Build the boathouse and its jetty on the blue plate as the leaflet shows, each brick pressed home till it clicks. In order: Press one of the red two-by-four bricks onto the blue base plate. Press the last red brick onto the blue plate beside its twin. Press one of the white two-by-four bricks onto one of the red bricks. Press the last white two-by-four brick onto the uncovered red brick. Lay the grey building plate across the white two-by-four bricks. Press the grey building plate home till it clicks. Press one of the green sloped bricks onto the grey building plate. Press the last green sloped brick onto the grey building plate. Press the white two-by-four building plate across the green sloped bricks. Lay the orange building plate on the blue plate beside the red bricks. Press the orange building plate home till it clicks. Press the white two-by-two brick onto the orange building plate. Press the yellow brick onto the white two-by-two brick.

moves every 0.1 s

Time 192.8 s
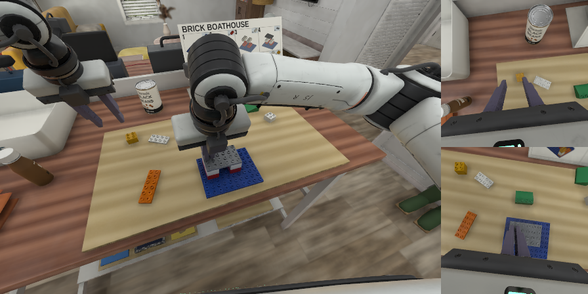C548 R491585317490594533596500528004e571536305 L422574341487593534594500534044e377525268

R500509500499500499500
R500512500
R500515500
R500517500498499499500
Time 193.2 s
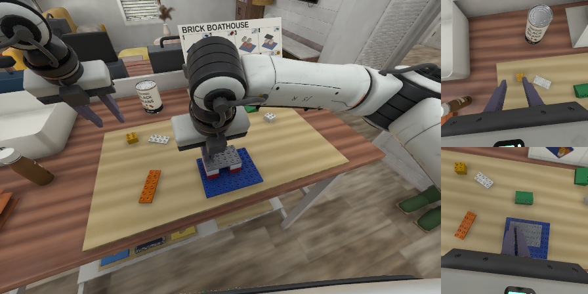C548 R491585317490594533596500528004e571536306 L422574341487593534594500534044e377525268

R500519500
R501520500497500498500
hold
hold
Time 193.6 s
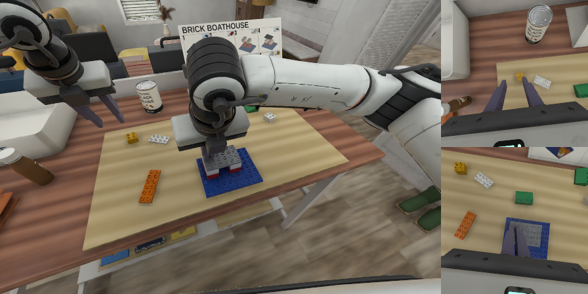C548 R491585318491594533596499528004e570536306 L422574341487593534594500534044e377525268

R500510500498499499500
R500502500499499500500
R500495500
R500490500
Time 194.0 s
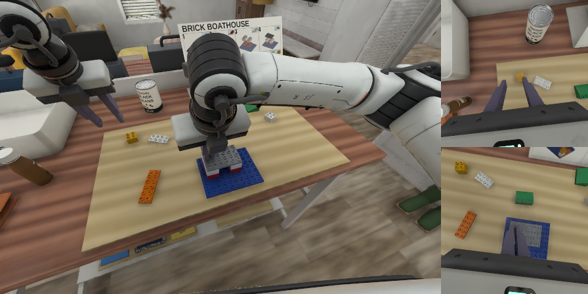C548 R491584317490594533596500529004e571536305 L422574341487593534594500534044e377525267

R500491500
hold
hold
hold
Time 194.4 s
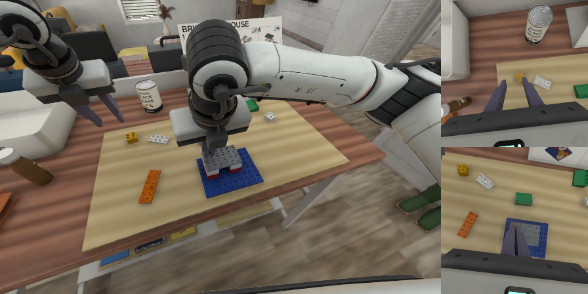C548 R491582317490594533596500529004e571534305 L422574341487593534594500534044e377525268

R500492500
R502484502500500500540e504484499
R507480514501501500540e510482498
R514483528501501500540e515488496
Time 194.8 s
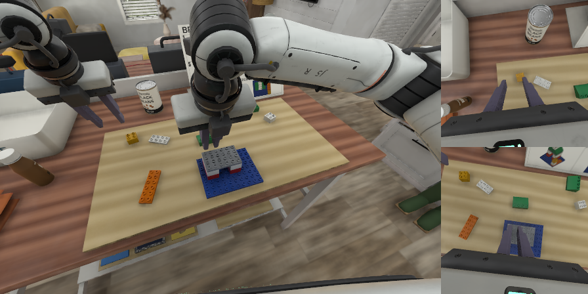C548 R494575321491594533596500528025e572530305 L422574341488593534594500534044e377525268

R519491539501501501540e520499496
R522498545502500501532e523504495
R523502548
R524504548502501500500
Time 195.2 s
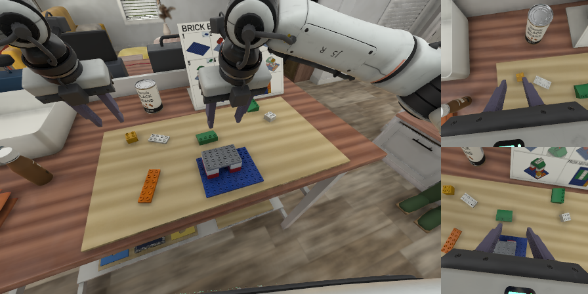C548 R503573341490593535596500528068e581529303 L422573341487593534594500534044e377525268

R523504548503501501500
R523506547
R524507547502501500500
R523507547503501500500
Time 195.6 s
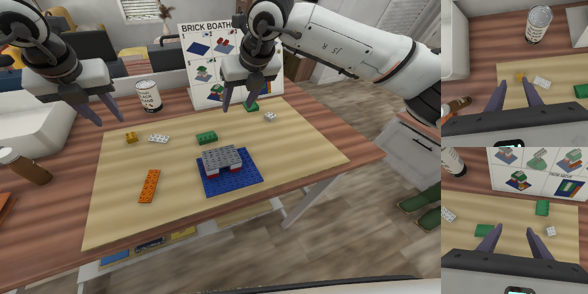C548 R514576361490592537596500527068e585532301 L422573341487593534594500534044e377525268

R523508547
R523510547503500501500
R522511547503501501500
R522511546
